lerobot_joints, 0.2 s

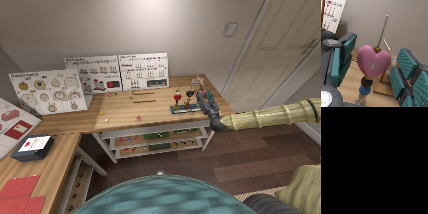R joints 122 66 21 132 -39 74 131, 698 -369 160, 100 -1 10, -1 -100 -1, 62. Torso joints 575. Base. Head -7 45. Camera 131 -11 651, 70 -9 -71, -12 -99 0
{"j1.pos": 122.1, "j2.pos": 66.2, "j3.pos": 20.9, "j4.pos": 132.3, "j5.pos": -38.7, "j6.pos": 74.0, "j7.pos": 131.4, "grip.pos": 55, "t1.pos": 575.4, "forward.pos": 0.0, "left.pos": 0.0, "turn_left.pos": 0.0, "pan.pos": -7.0, "tilt.pos": 45.0}

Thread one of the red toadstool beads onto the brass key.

{"j1.pos": 128.8, "j2.pos": 70.5, "j3.pos": 19.0, "j4.pos": 137.0, "j5.pos": -32.4, "j6.pos": 67.8, "j7.pos": 125.1, "grip.pos": 55, "t1.pos": 575.7, "forward.pos": 0.2, "left.pos": 0.0, "turn_left.pos": 0.0, "pan.pos": -7.1, "tilt.pos": 45.0}
